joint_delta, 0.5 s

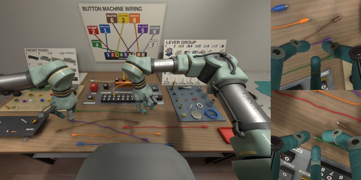R joints 98 13 -94 104 -125 129 148, 416 -59 138, -7 -28 -96, 23 93 -29, 23, tips 0 -19 146, 17 10 147, -17 10 146. L joints 100 58 -95 128 -135 135 126, 366 330 139, -9 28 -96, -29 91 29, 23, tips 0 20 146, 17 -10 147, -17 -10 146. Torso joints 307. Base. Head 0 42. Camera 109 2 547, 73 0 -68, 0 -100 0

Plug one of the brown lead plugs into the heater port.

R499500500500500499500501t500500500i500500500m500500500 L500500500499500500500501t500499500i500500499m500500500 B502524504
